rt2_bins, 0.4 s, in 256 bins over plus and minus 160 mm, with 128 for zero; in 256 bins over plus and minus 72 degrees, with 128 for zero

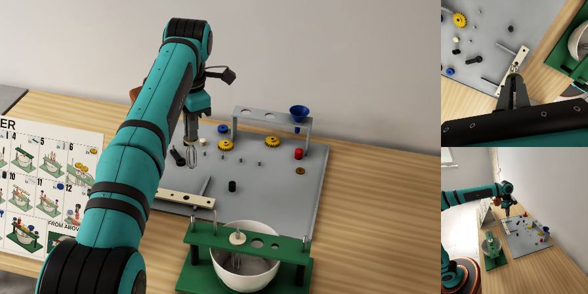R 665 101 1074, 0 1 -100, -69 -72 0, 7. Base. Camera -219 -282 1801, 74 26 -62, 33 -94 0

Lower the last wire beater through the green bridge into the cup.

0 81 70 146 129 128 122 255 128 128 128
